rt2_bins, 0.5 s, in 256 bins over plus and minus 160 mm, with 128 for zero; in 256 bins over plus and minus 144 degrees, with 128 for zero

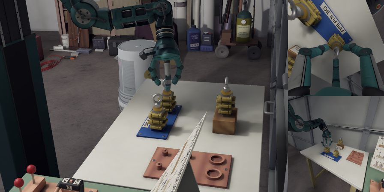R 495 143 118, 0 0 -100, -53 85 0, 46, tips 0 -31 153, 27 15 152, -27 16 152. Base. Camera 1071 -977 647, -47 78 -42, 87 49 -5

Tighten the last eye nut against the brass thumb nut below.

0 128 128 177 128 128 128 176 128 128 128 128 128 128 128 128 128 128 128 128
